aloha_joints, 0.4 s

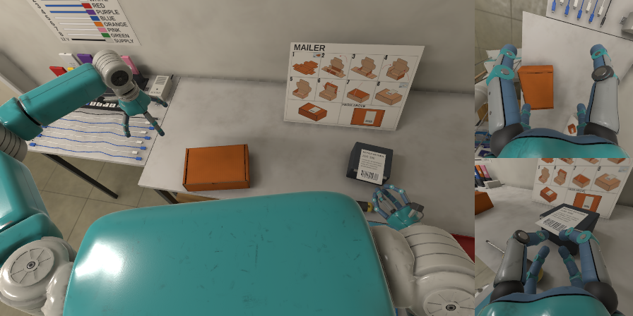R joints -41 21 15 102 132 -38 24, 260 -436 841, 94 27 -18, 7 -71 -70, 26, tips 0 -20 123, 20 0 123, 0 20 123, -19 0 123. L joints 80 58 -73 97 87 -87 -83, 500 260 1043, 8 7 -99, 74 67 11, 126, tips 0 73 123, 73 0 123, 0 -73 123, -73 0 123. Torso joints 518. Base. Camera -10 -69 1653, 48 8 -87, -6 -99 -13
[1.401, 1.019, -1.282, 1.693, 1.526, -1.519, -1.446, 1.00, 0.000, 0.073, 0.123, 0.073, 0.000, 0.123, 0.000, -0.073, 0.123, -0.073, 0.000, 0.123, -0.714, 0.364, 0.254, 1.786, 2.303, -0.671, 0.415, 0.21, 0.000, -0.020, 0.123, 0.020, 0.000, 0.123, 0.000, 0.020, 0.123, -0.019, 0.000, 0.123, 0.518, 0.000, 0.000, 0.000]

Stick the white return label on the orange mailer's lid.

[1.401, 1.020, -1.282, 1.693, 1.526, -1.519, -1.446, 1.00, 0.000, 0.073, 0.123, 0.073, 0.000, 0.123, 0.000, -0.073, 0.123, -0.073, 0.000, 0.123, -0.651, 0.381, 0.215, 1.783, 2.265, -0.605, 0.455, 0.21, 0.000, -0.020, 0.122, 0.020, 0.000, 0.123, 0.000, 0.020, 0.124, -0.020, 0.000, 0.123, 0.518, 0.000, 0.000, 0.000]
